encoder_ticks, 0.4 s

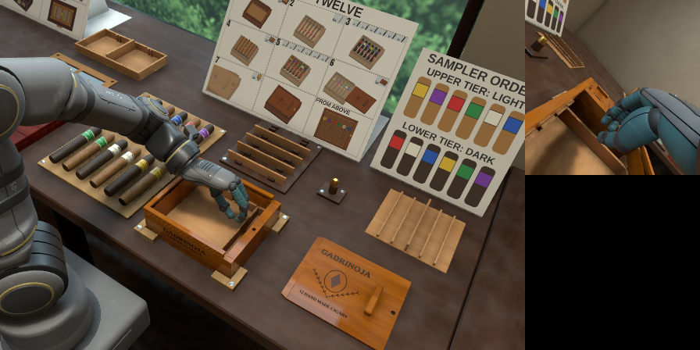R joints 34 -2 38 136 -66 73 129, 344 -156 49, -2 -43 -90, 3 -90 43, 9, tips 13 29 105, 20 50 106, 5 50 105. Torso joints 449. Base. Camera -89 -425 656, 63 33 -71, 53 -85 8
2433,2021,2477,3594,1294,2876,3521,9,13,29,105,20,50,106,5,50,105,449,0,0,2048

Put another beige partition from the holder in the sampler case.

2432,1974,2435,3510,1336,2734,3215,12,13,27,105,20,51,105,5,51,105,449,0,0,2048
